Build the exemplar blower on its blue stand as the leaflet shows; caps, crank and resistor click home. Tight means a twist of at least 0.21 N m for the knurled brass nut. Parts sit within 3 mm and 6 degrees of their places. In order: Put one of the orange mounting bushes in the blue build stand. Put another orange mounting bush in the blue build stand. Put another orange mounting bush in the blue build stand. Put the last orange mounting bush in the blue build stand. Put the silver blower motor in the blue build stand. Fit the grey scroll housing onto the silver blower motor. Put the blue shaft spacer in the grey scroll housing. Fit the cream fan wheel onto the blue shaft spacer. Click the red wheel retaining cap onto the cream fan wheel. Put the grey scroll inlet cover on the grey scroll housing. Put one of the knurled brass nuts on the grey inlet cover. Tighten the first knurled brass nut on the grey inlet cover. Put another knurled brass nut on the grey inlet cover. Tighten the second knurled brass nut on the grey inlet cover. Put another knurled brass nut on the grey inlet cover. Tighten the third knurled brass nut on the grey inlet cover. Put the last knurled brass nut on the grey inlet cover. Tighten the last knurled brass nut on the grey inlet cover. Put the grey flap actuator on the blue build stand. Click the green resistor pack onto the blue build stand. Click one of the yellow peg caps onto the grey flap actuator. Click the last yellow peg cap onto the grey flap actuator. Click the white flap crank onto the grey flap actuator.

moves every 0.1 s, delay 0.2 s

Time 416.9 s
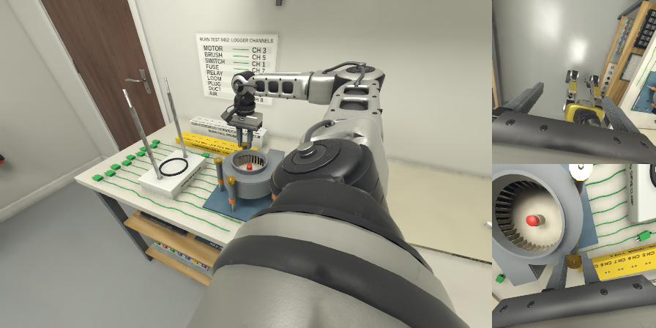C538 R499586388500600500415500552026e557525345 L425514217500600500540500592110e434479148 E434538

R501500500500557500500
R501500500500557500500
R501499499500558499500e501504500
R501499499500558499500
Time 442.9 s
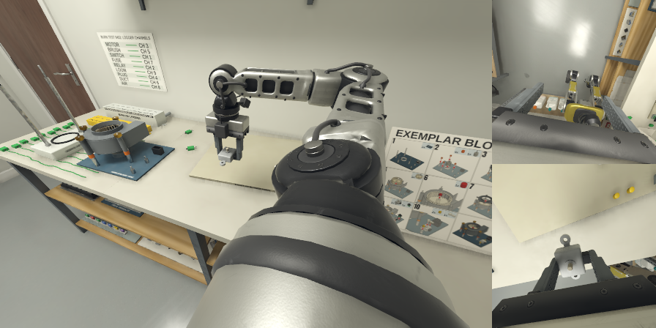C538 R488578362500600500593500464055e558526345 L425514217500600500540500592110e434479148 E434538

B501500500
B505500500
B514500501
B524500502
B534500502
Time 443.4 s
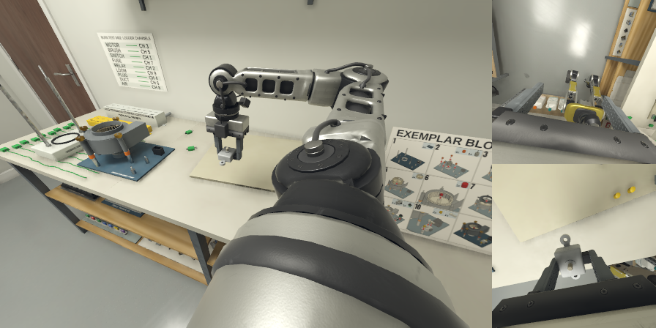C538 R487578362499600500593501464055e558526345 L425514217500600500540500592110e434479148 E434538

B543500503
B550500503
B557500504
B562500504
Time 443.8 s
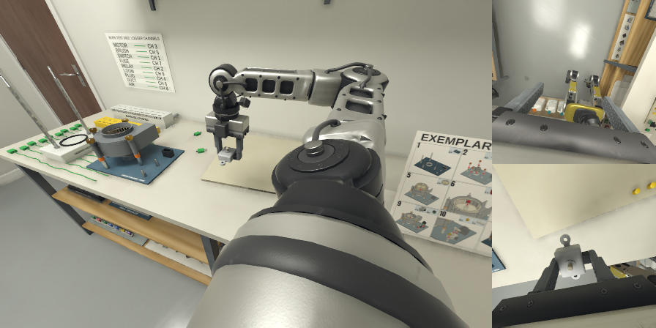C538 R487578362500600500593501464055e560526344 L425514217500600500540500592110e436479147 E434538

B566501505
B569501505
B570500504
B570500504
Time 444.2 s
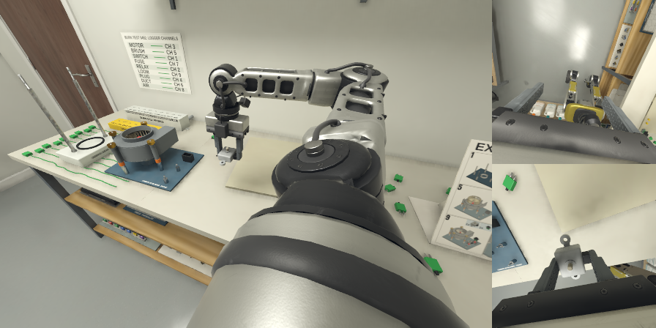C538 R487578362500600500593500464055e561526343 L425514217500600500540500592110e437479147 E434538

B568500504
B565500505
B560500504
B554500504
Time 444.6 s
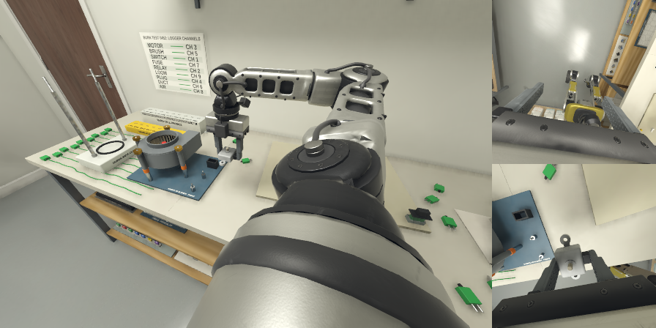C538 R488578362500600500593500464055e561526343 L425514217500600500540500592110e437479147 E434538

B547500503
B539500503
B530501502
B520501501
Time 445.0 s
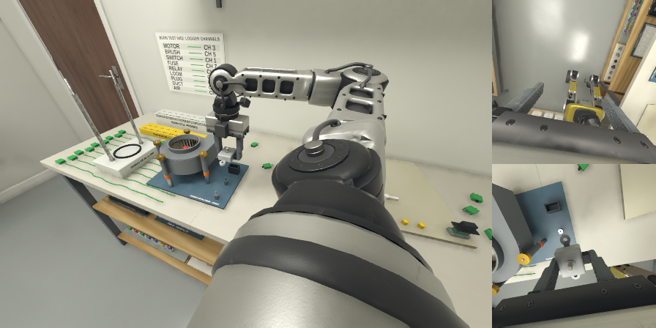C538 R488578362500600500593500464055e558526345 L425514217500600500540500592110e434479148 E434538

B510500500
hold
R501500500
hold
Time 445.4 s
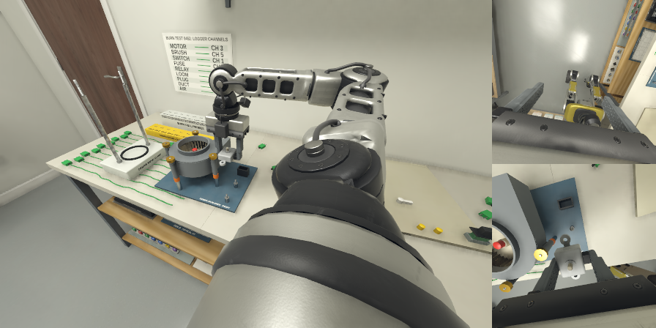C538 R488578362500600500593500464055e558526345 L425514217500600500540500592110e434479148 E434538

hold
hold
hold
R501517496
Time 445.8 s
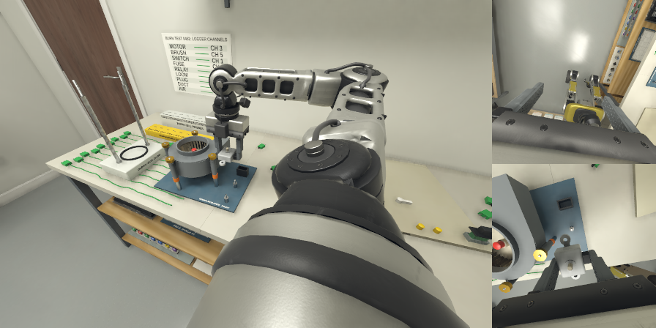C538 R487578362500600500593500464055e558526345 L425514217500600500540500592110e434479148 E434538

R501534493
R501542495
R501542499
R500539500
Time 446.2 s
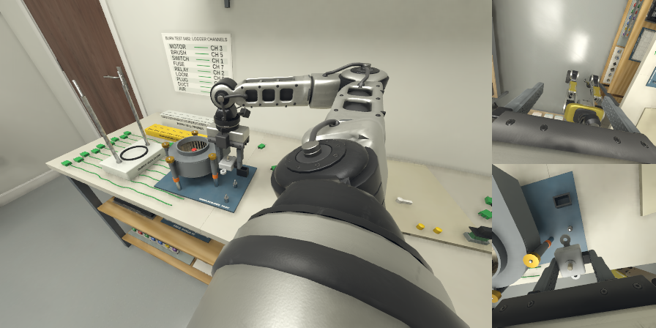C538 R488588360500600500593500464055e558525345 L425514217500600500540500592110e434479148 E434538

R500533500
R500525500
R500517500
R500508500
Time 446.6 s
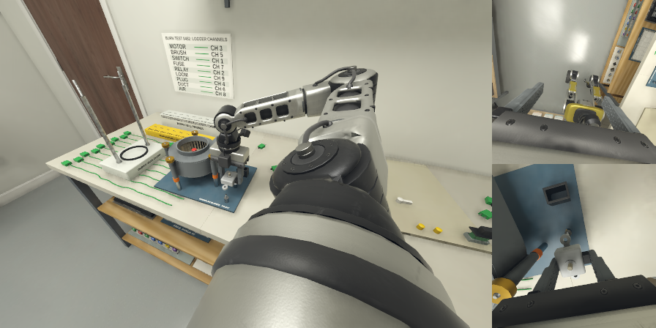C538 R488603360500600500593500464055e556526346 L425514217500600500540500592110e434479148 E434538

R500502500
hold
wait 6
R500503500
R500506499
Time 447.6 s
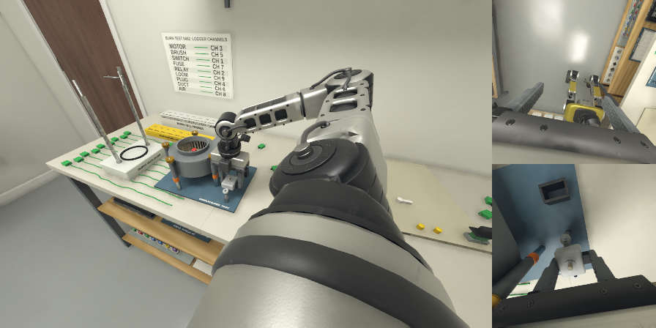C538 R488607360500600500593500464055e555527347 L425514217500600500540500592110e434479148 E434538

R500506499
R500505500
R500504500
R500505500
